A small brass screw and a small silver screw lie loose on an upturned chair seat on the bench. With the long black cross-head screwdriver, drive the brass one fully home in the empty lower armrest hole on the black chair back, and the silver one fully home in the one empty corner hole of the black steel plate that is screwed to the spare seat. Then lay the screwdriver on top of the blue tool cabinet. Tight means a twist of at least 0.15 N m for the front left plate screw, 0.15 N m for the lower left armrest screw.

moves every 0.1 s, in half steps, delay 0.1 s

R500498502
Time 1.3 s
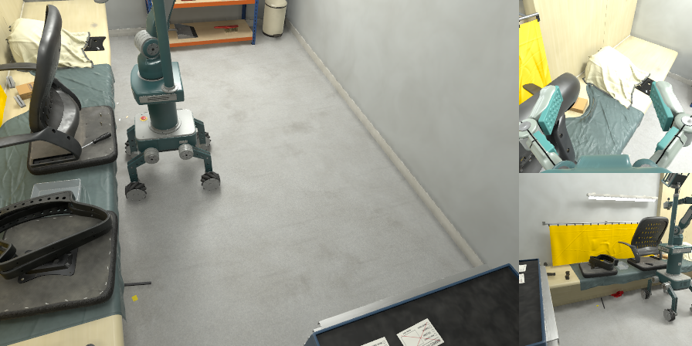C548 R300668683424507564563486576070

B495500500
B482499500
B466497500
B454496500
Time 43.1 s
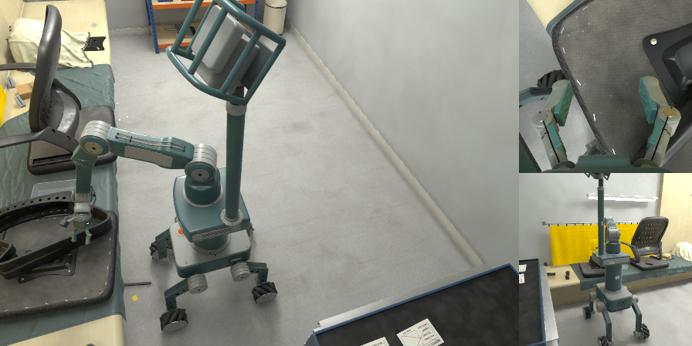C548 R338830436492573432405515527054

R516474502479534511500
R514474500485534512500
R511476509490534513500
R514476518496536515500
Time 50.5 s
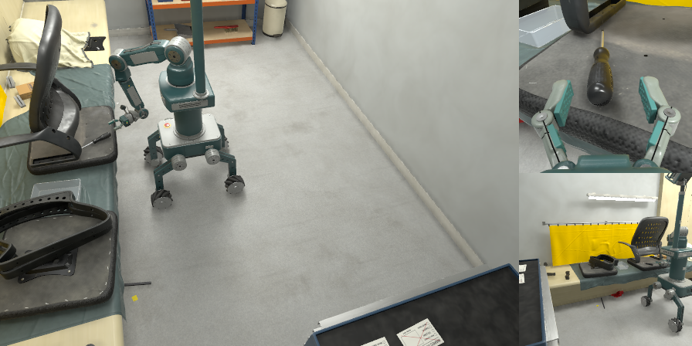C548 R308859646427504432432500573054

R501510496
R501524492502500498500
R494538483
R486542474502500498500
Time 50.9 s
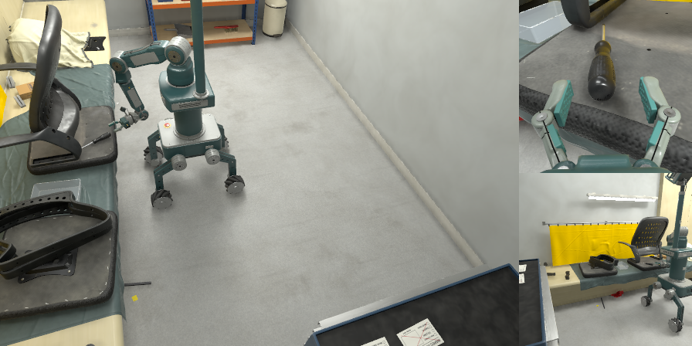C548 R308863645427505432432500573054

R482532472
R479514477
R482504482
R488500487
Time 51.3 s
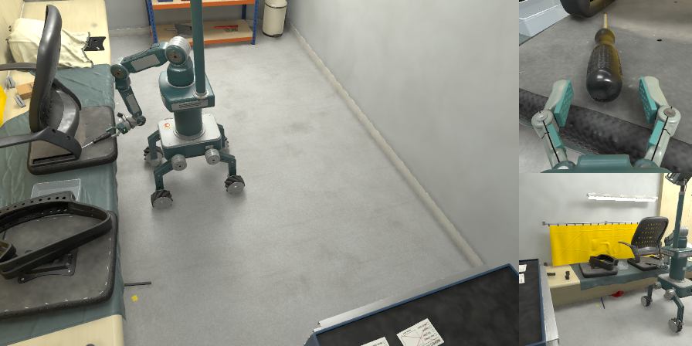C548 R304869639427506432431500573054

hold
R500496498
hold
hold
hold
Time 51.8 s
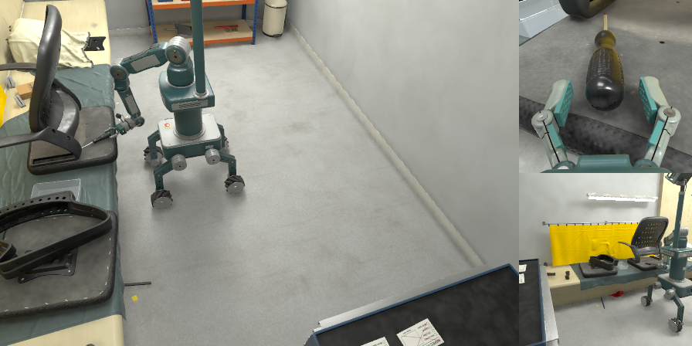C548 R303869638427506432432500573054

hold
hold
R502498500
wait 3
R500496500
R497496496
R493498495
R493498495
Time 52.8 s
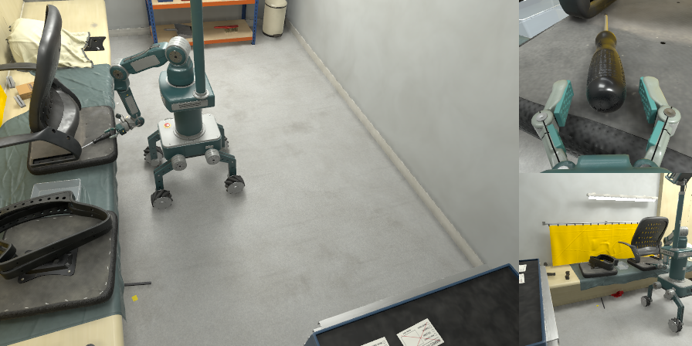C548 R302869637427506432432500573054

R495498495
R495498495
R493498495
R493496495
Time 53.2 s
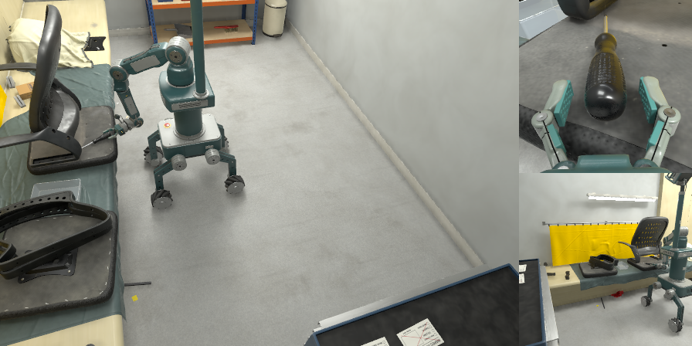C548 R300870636427506432432500573054

R495496495
R495498495
R495498493
R495498493
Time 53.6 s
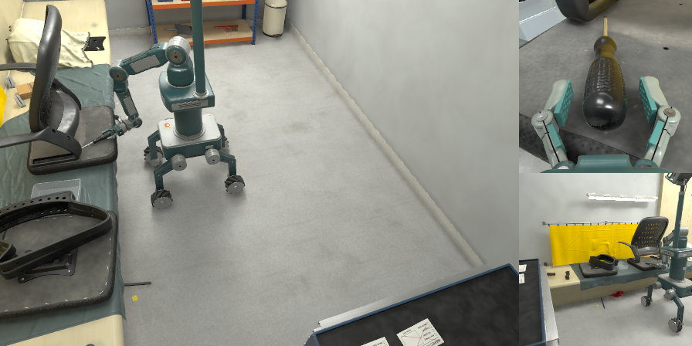C548 R299870635427506432432500573054

R496498497
hold
hold
R500496500500500500460
R500496502500500500460
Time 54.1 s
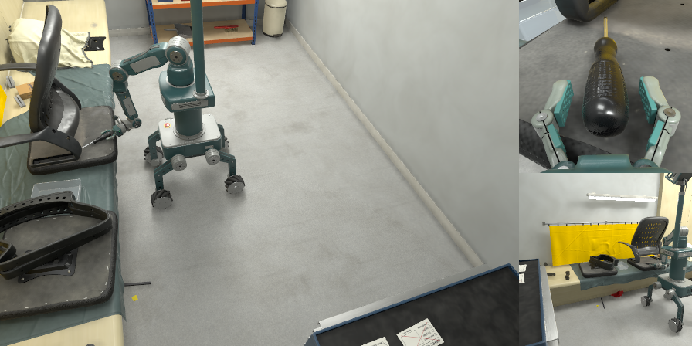C548 R299870634427506432432500573054

R502496502500500500460
R502496500500500500460
R500498500500498500468
hold
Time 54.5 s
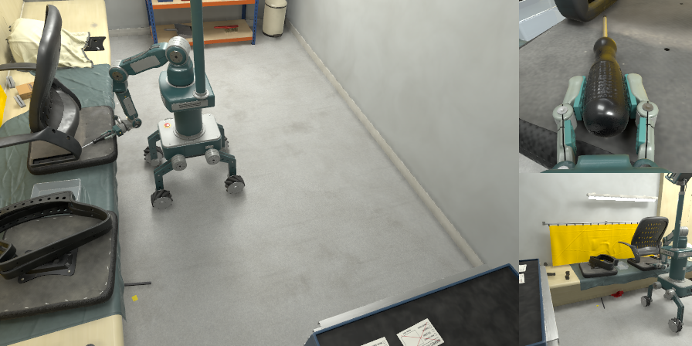C548 R299870634427506432432500573031

hold
R502494502
R504480503
R511464511
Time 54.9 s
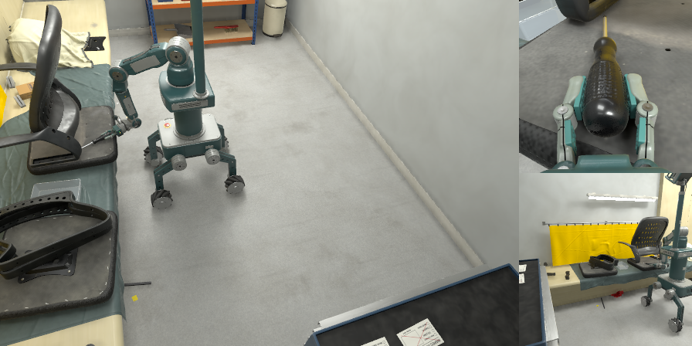C548 R299869634428506431431500573031

R530458528
R548460544
R548468544
R537476536
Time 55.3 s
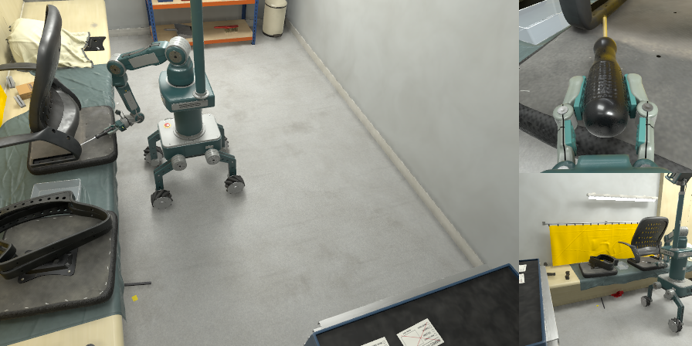C548 R305862640427507432431500573031

R527484525
R518488518
R509492509
hold
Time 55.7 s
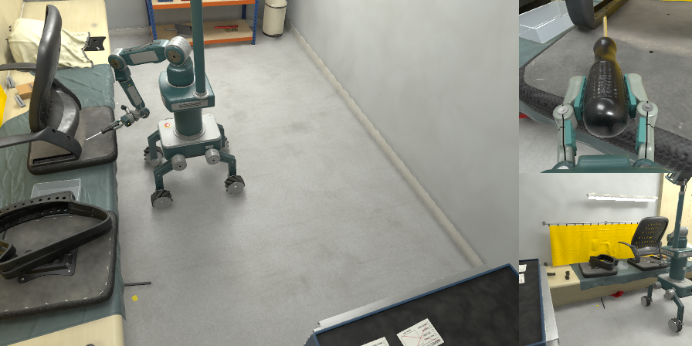C548 R311859646428506431431500573031

hold
hold
R507482509508504497500
R513464519515506492500
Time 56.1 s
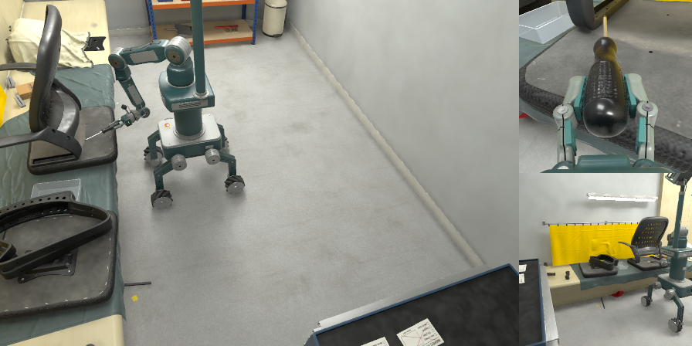C548 R312857647427508432432499573031

R518440530525506489500
R521420540533504488500
R524404543537502487500
R526400543539502491500
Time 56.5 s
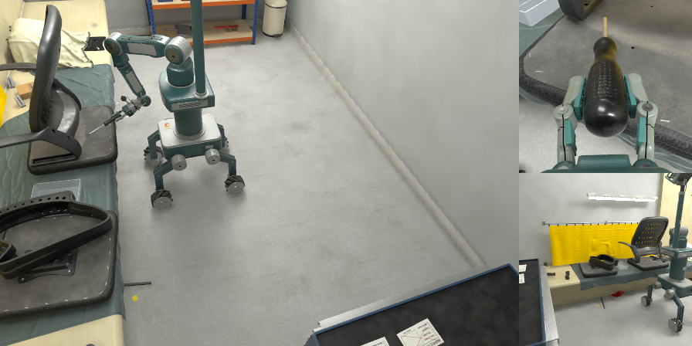C548 R316842655426530439434489574031

R524400543540500495500
R524400545540498497500
R524402545540496499500
R526404543538496501500
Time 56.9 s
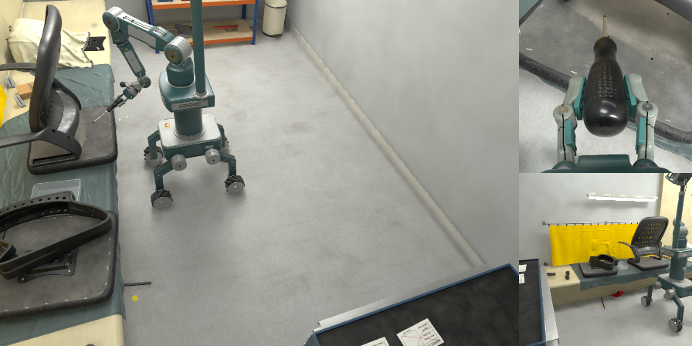C548 R320824663428547449433472569031

R521418538534496502500
R518436530529496502500
R513456521518496502500
R508470513512498500500
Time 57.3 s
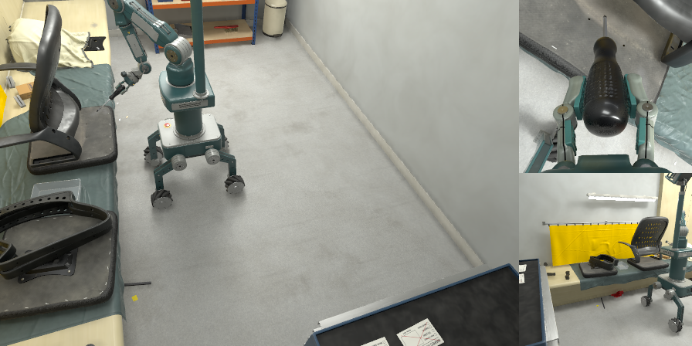C548 R324808671428557460432456559031

R503482508
R502492502502500502500
hold
hold
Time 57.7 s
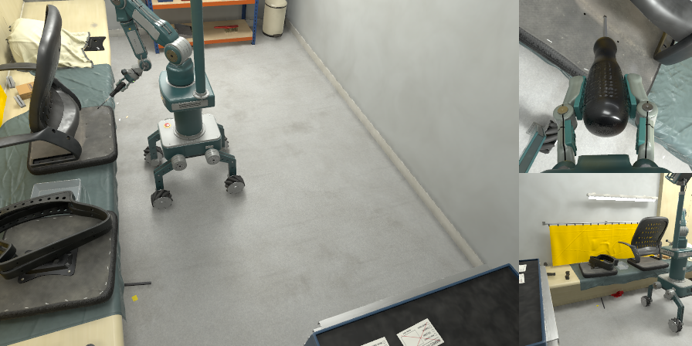C548 R325806672429559462432453556031

B500501500
B500504500
B501510500
B502517500
